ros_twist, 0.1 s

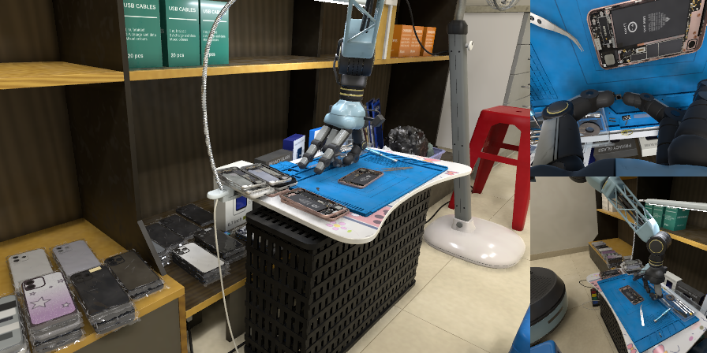R 885 83 10, -3 4 -100, -60 80 5, 12, tips 0 -19 158, 30 125 156, 0 16 160, -30 122 160. Camera -127 329 338, 94 -4 -34, -3 -100 3

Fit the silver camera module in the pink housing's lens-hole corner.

twist: {linear: {x: 0.000, y: 0.000, z: 0.000}, angular: {x: 0.00, y: 0.00, z: 0.00}}
gripper: {position: 0.009}
thumb: {thumb_x: 0.000, thumb_y: 0.019, thumb_z: 0.000}
index: {index_x: 0.000, index_y: 0.000, index_z: 0.000}
middle: {middle_x: 0.000, middle_y: -0.023, middle_z: -0.001}
ring: {ring_x: 0.000, ring_y: -0.010, ring_z: 0.010}
